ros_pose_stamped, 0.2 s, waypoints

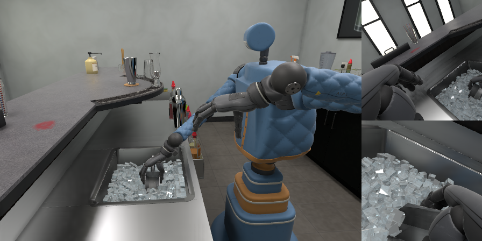R 610 145 726, 5 26 -96, 100 1 6, 57, tips 16 11 123, 27 86 125, 6 84 124, -15 79 121. L 393 485 1125, 17 -29 -94, -93 27 -25, 96, tips 17 13 122, 29 -106 123, 6 -107 125, -18 -107 121. Camera 540 1063 1360, -7 -94 -34, -100 8 -1
right_pose: {position: {x: 0.6097, y: 0.1448, z: 0.7263}, orientation: {x: -0.695, y: -0.706, z: -0.112, w: 0.073}}
right_gripper: {position: 0.0571}
right_thumb: {thumb_x: 0.0160, thumb_y: 0.0111, thumb_z: 0.1235}
right_index: {index_x: 0.0271, index_y: 0.0856, index_z: 0.1246}
right_middle: {middle_x: 0.0056, middle_y: 0.0838, middle_z: 0.1240}
right_ring: {ring_x: -0.0155, ring_y: 0.0790, ring_z: 0.1205}
left_pose: {position: {x: 0.3926, y: 0.4853, z: 1.1249}, orientation: {x: 0.581, y: -0.795, z: 0.171, w: 0.017}}
left_gripper: {position: 0.0960}
left_thumb: {thumb_x: 0.0169, thumb_y: 0.0126, thumb_z: 0.1220}
left_index: {index_x: 0.0291, index_y: -0.1060, index_z: 0.1235}
left_middle: {middle_x: 0.0056, middle_y: -0.1069, middle_z: 0.1246}
left_ring: {ring_x: -0.0180, ring_y: -0.1070, ring_z: 0.1210}

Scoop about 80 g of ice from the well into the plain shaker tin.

right_pose: {position: {x: 0.6080, y: 0.1615, z: 0.7178}, orientation: {x: -0.689, y: -0.704, z: -0.139, w: 0.102}}
right_gripper: {position: 0.0426}
right_thumb: {thumb_x: 0.0197, thumb_y: 0.0470, thumb_z: 0.1155}
right_index: {index_x: 0.0251, index_y: 0.0632, index_z: 0.1217}
right_middle: {middle_x: 0.0056, middle_y: 0.0712, middle_z: 0.1221}
right_ring: {ring_x: -0.0155, ring_y: 0.0750, ring_z: 0.1200}
left_pose: {position: {x: 0.3928, y: 0.4851, z: 1.1250}, orientation: {x: 0.581, y: -0.795, z: 0.171, w: 0.017}}
